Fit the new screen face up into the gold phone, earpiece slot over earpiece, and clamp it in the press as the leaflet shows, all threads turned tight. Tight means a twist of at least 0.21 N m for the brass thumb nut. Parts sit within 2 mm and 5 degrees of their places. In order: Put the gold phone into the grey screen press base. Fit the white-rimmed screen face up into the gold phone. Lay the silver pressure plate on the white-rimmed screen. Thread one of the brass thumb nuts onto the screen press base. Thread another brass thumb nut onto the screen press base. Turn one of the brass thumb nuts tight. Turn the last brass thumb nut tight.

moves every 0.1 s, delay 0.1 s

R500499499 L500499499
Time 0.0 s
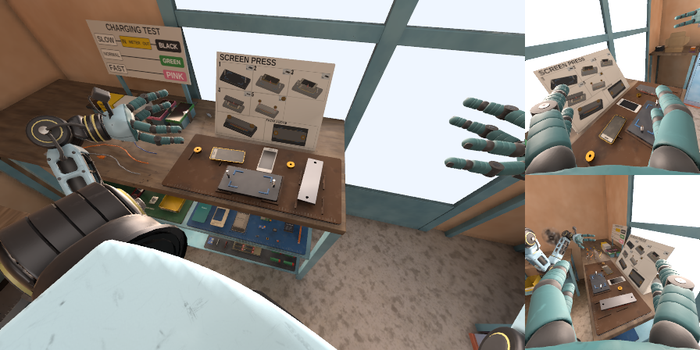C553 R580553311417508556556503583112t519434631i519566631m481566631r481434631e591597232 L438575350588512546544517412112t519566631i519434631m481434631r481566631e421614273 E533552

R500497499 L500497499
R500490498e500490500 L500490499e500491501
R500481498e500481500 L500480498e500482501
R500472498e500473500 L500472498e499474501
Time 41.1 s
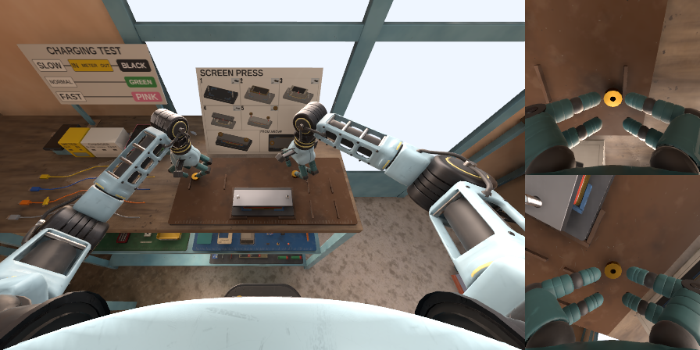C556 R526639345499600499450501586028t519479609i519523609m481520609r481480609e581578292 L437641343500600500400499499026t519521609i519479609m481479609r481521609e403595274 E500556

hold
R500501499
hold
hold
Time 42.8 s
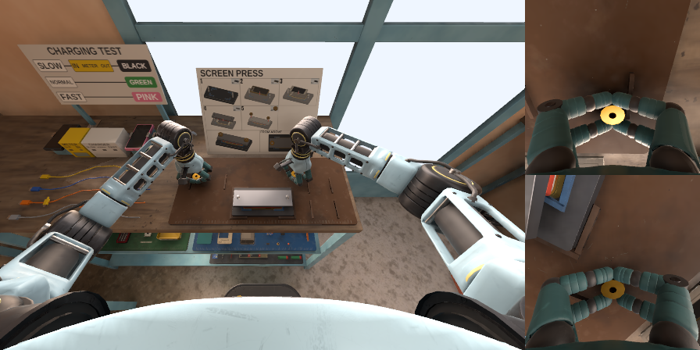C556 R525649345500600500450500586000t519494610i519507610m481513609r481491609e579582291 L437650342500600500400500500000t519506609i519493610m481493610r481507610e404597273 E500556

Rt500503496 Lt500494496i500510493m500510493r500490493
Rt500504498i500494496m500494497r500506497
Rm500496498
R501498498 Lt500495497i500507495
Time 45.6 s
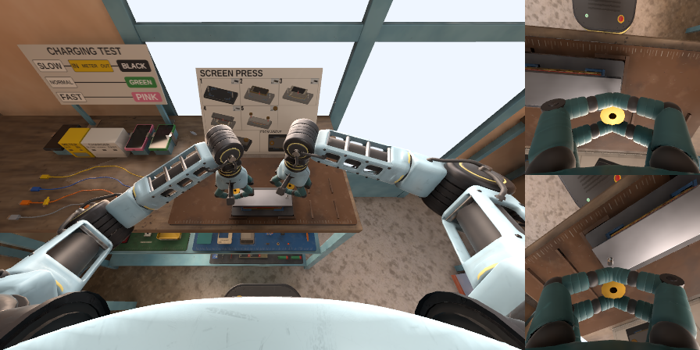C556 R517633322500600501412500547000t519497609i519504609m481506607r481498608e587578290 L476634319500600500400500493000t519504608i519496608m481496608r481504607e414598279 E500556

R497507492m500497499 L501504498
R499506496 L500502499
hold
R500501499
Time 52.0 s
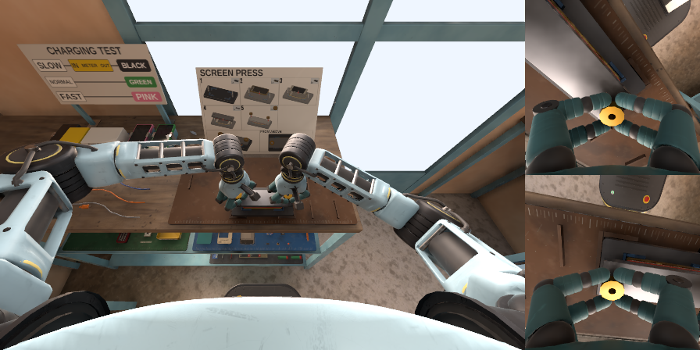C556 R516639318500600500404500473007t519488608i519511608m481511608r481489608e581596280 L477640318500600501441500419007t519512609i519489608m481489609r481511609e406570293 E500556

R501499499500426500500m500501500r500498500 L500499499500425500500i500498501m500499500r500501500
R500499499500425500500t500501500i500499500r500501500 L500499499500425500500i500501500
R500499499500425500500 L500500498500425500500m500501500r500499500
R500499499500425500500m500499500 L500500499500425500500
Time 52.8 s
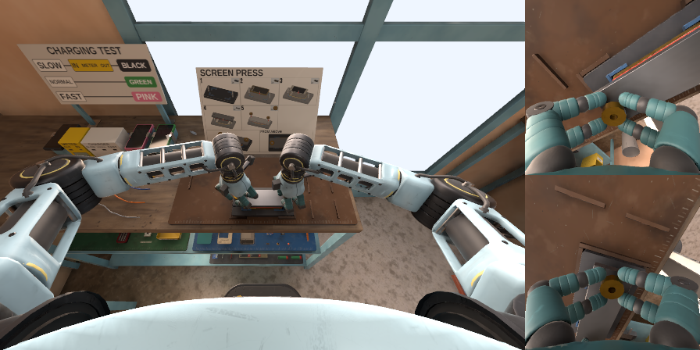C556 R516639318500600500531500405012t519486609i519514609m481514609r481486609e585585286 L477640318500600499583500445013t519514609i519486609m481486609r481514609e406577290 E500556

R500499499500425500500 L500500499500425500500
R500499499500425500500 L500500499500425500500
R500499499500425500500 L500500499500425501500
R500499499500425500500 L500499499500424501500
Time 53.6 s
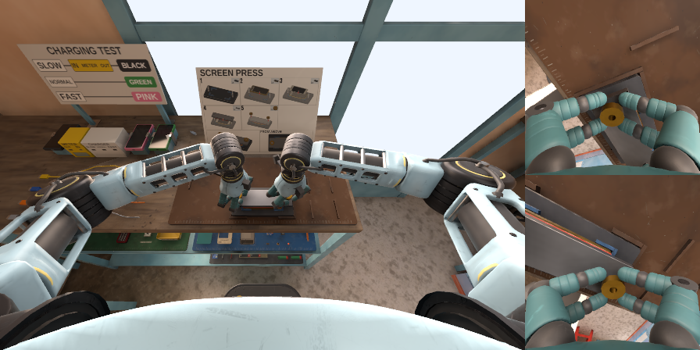C556 R516639318500600500589500547012t519486609i519514609m481514609r481486609e586576291 L476640319500600499539500592012t519514609i519486609m481486609r481514609e407585286 E500556

R500500499500425500500 L500500498500425500500
R500499500500425500500 L500499499500425501500
R500499500500426500500 L500499499500425501500
R500499499499426500500 L500500499500425501500
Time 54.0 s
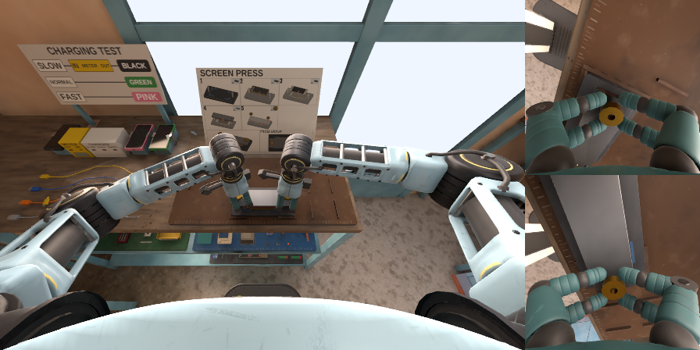C556 R516639318500600501511499599012t519486609i519514609m481514609r481486609e587572292 L477640318501600500446501584012t519514609i519486609m481486609r481514609e409592282 E500556

R500499499499425500500 L500500499500425500500
R500500499500427500500 L500500499501427500500
R500499499500441500500 L500499499501440500500
R500500499500458500500t500505500i500495500m500495500r500505500 L500499499500457500500t500495500i500505500m500505500r500495500
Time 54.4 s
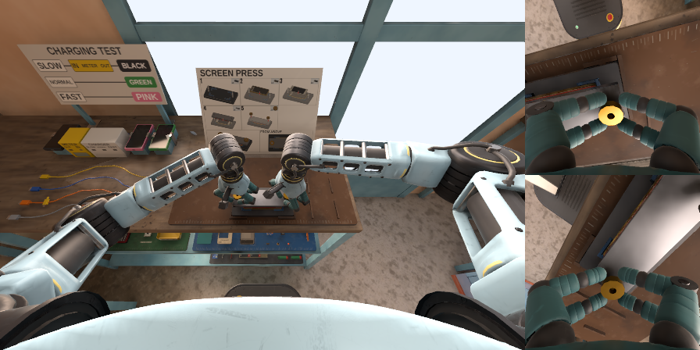C556 R516639318500600500440500580012t519486609i519514609m481514609r481486609e587569293 L476640318500600500403500524012t519514609i519486609m481486609r481514609e412597278 E500556

R500499499500477500500 L500499499500477500500
Rt500505500i500495500m500495500r500505500 L500500499500491500500t500495500i500505500m500505500r500495500
R500499499500498500500t500505500i500495500r500505500 Lt500495500i500499500m500505500r500495500
Rt500505500i500495500m500501500r500500499 Lt500500501m500501500r500495500
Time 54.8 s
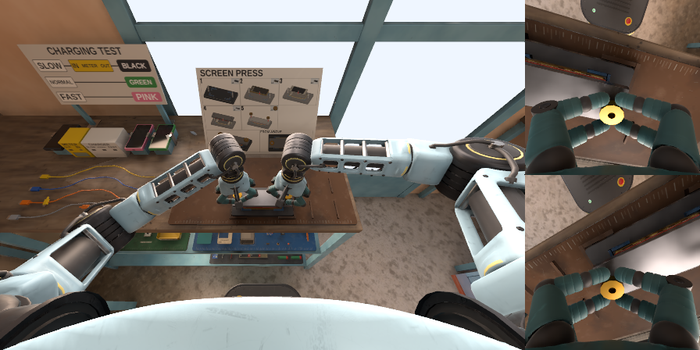C556 R516639318500600500410500543003t519490609i519509609m481510609r481490609e586567294 L477640318500600500403500475004t519510609i519489610m481490609r481510609e414600277 E500556

R500500499t500501499i500499499m500498499r500501499 Lt500500499i500502498m500501499r500499499
R500500499t500501498i500497497m500495497r500504497 Lt500499498i500506497m500503497r500498498
Rt500501497i500497496m500494496r500505496 Lt500497497i500508496m500505496r500498497
Rt500503498i500495497m500494497r500506497 Lt500497498i500506497
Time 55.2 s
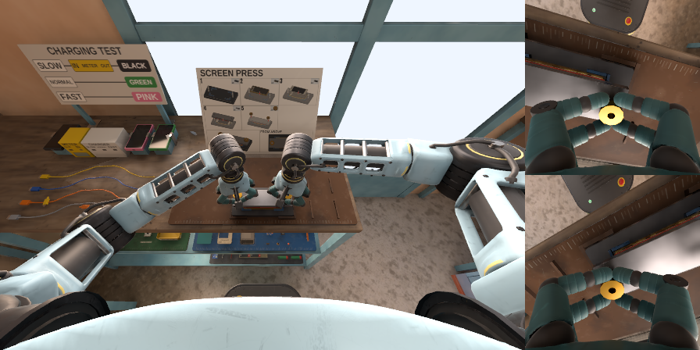C556 R516639318500600500410500543000t519493609i519507609m481510609r481491609e587567294 L477640318500600500403500476003t519509609i519489609m481491609r481507609e414600277 E500556

R500499499500509500500m500495497 L500499499500509500500r500497498
R500499499500524500500t500502499 L499499499500524500500i500505497r500496497
R500499499500542499500i500496497m500496497r500504497 L499499499500543500500m500503498r500497498
R500499499500559499500t500503498i500495497m500496497r500505497 L499499499500559500500r500497498
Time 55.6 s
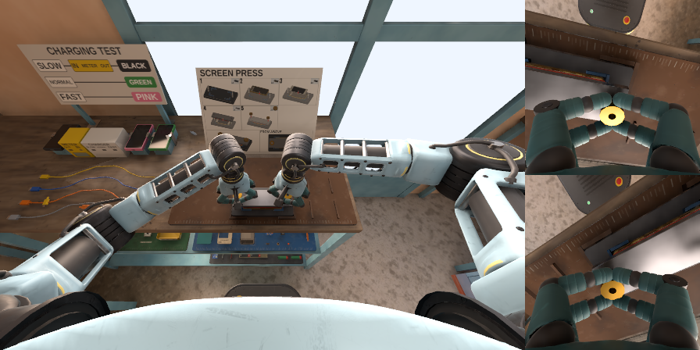C556 R516639318500600500414500551000t519494608i519506608m481507608r481493608e586568293 L477640318500600500401500485000t519508608i519491608m481493608r481506608e413599277 E500556

R499499499500569500500i500495496m500495497r500505497 L500499499500570500500t500498499m500504498r500497498
R500499499501575500500t500504498i500494496m500494497 L500499499500575500500t500497499i500505497m500505497r500496497
R500499499501577500500r500505496 L500499499500576500500r500495497
R500499498501577500500 L499499499500577500500i500505497m500505497r500494497
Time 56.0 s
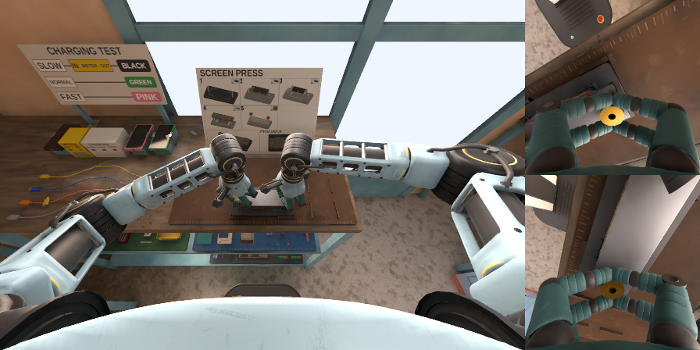C556 R516639318500600500470500595000t519494608i519506608m481506608r481494608e586571293 L477640318500600500417500555000t519506607i519494607m481494607r481506608e410594281 E500556

R500499499500577500500t500503498i500495497m500495497r500505497 L499499499500577500500t500498499
R500499498500577500500 L499499499500577500500i500505498m500504498
R500499498500577500500 L499499499500577500500t500498499
R500499498501577500500t500503498 L499499499499577500500r500496497
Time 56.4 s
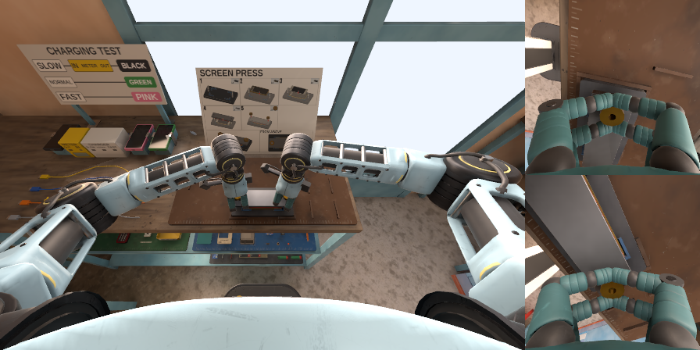C556 R516639318500600499556500583000t519495608i519503607m481504607r481496607e586574291 L477640318500600500490500600000t519505607i519495607m481496607r481504607e408588284 E500556

R500499498501577500500 L499499499499577500500t500497499m500505497r500495497
R500499499500578500500 L499499499500577499500
R500499499500578500500 L499499499500577499500
R500499499500577500500 L499499500500577499500i500505497
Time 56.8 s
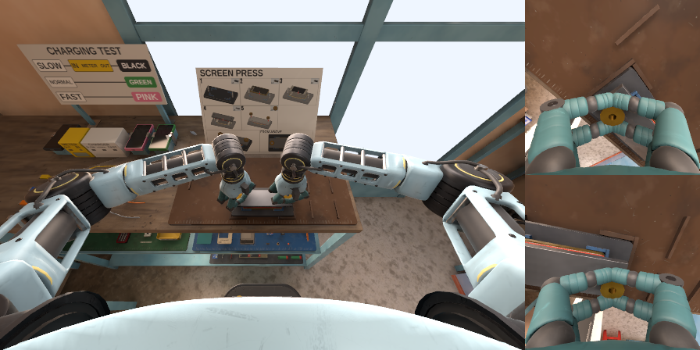C556 R516639318500600500600500509000t519495608i519503608m481504608r481496608e586578289 L477640318500600500571501570000t519504607i519496607m481496607r481504608e407583287 E500556

R499499499500577499500 L499499500500577500500
R500499499500577500500 L499499500500577500500m500505497
R500499499500577500500 L499499499500577500500
R500499498500577500500 L499500499500577500500
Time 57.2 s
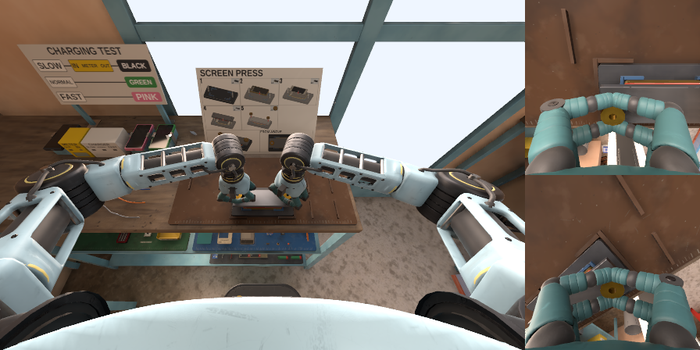C556 R516640318500600499569500428000t519495608i519503608m481504608r481496608e586583288 L477640318500600500599500488000t519504608i519496608m481497608r481504608e406578289 E500556

R500499499500577499500 L499500499500577500500
R500499499500577499500 L499500499500578500500
R500499499500577500500 L499499499499578500500
R500500499500578500500e492520489 L499500499499577500500
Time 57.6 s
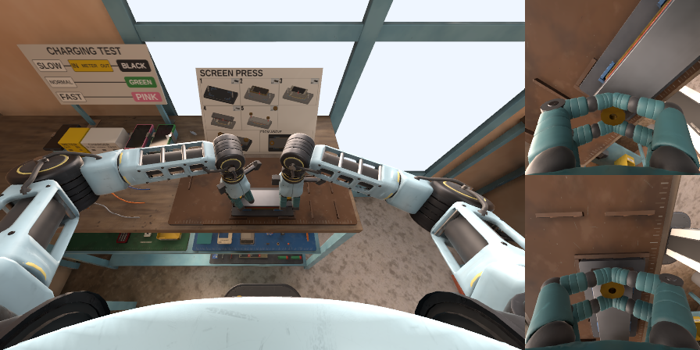C556 R516640318500600500487500401000t519495608i519503608m481504608r481496608e585588285 L477640318499600500553501415000t519504608i519496608m481497608r481504608e406574291 E500556

R500499498500578500500 L499500499499577500500
R500499498500577500500 L499500499500577499500
R500499499500572500500 L499500499500572500500
R500499499500563500500 L499499499500563500500
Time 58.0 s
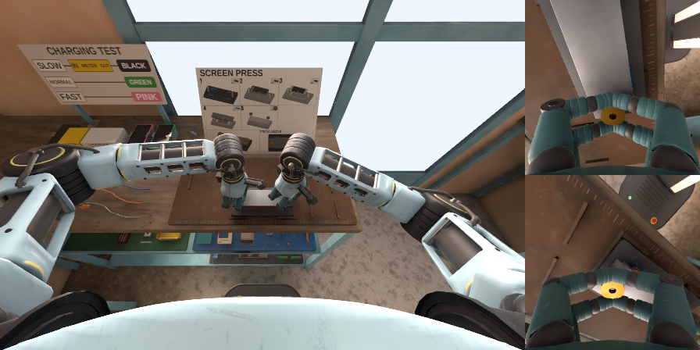C556 R516640318500600500414499448000t519495608i519503608m481504608r481496608e582594281 L477640318499600500467500406000t519504608i519496608m481497608r481504608e406570292 E500556

R500500499500548500500 L499499499500548500500
R500499498500530499500 L499500499500530500500
R500499498500510500500t500502498i500497497m500496497r500503497 L499500499500510500500i500504497m500503497
R500499498500492500500t500498500i500502499m500502499r500498499 L499500499500492500500t500503500i500498499m500497499r500501499
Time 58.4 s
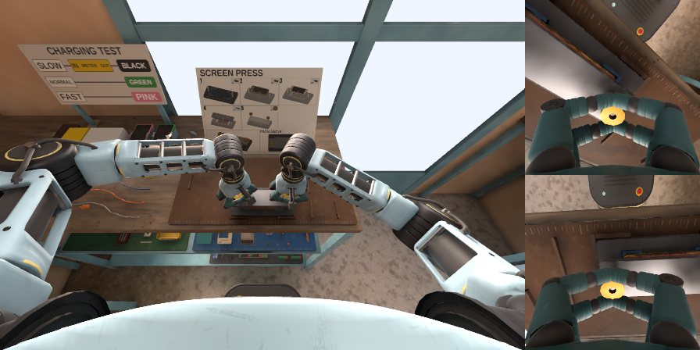C556 R516640318500600500400500507000t519495608i519503608m481504608r481496608e580598278 L477640318500600501419500442000t519504608i519496608m481497608r481504608e406568293 E500556

R500499499501472500500t500492501i500508501m500508501r500492501 L499499499500472500500t500508501i500492501m500491501r500508501
R500499499501451500500t500491501i500510501m500509501r500490501 L499499499500452500500t500510501i500490501m500490501r500510501
R499499499500436500500t500491501i500510501m500509502r500490501 L499499499500436500500t500509502i500490502m500490502r500510502
R499500499500428500500t500496501m500507502 L500500499500428500500t500504501i500492501m500494501r500506501
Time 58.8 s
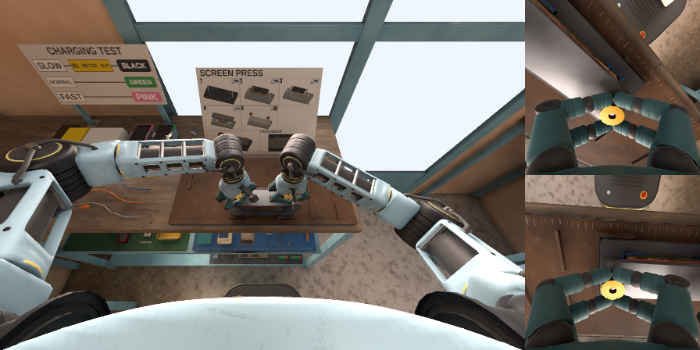C556 R516639318500600500401500484004t519489608i519509608m481510608r481491608e581596280 L477640318499600500434500425004t519511608i519491608m481491608r481509609e406569293 E500556

R500499499500426500500i500502501m500504501r500498501 L500500500500425500500m500498500r500502500
R500499499500425500500t500501500m500501500 L500500499500425500500t500499500i500499500
R500499499500425500500i500499500m500499500r500501500 L500499499501425500500i500502500m500501500
R500499499500425500500 L500499498501425500500
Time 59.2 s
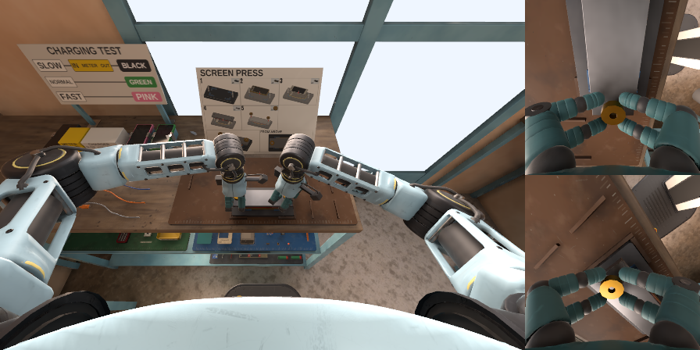C556 R516640318500600500446500416013t519485609i519515609m481516609r481485609e584591283 L477640318499600499512500401015t519515609i519484609m481485609r481514609e407572292 E500556

R500499499500425500500 L500499499501425500500
R500499499500425500500 L500500499500425500500
R501499499500425500500 L500500499500424500500
R501499499500425500500 L500499499500424500500
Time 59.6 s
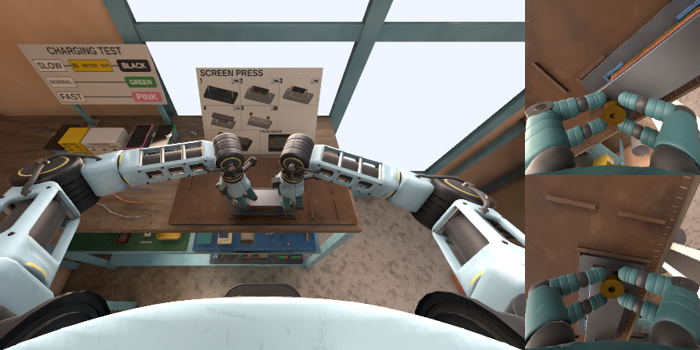C556 R516640318500600500530500404012t519486609i519514609m481514609r481486609e585585286 L477640318500600499584500445012t519514609i519486609m481486609r481514609e406576290 E500556

R500499499500425500500 L500500499500425500500
R500499499500425500500 L500499499500425500500
R500499499500425500500 L500499499500425501500e503516493
R500499499500425500500 L500499499500425501500
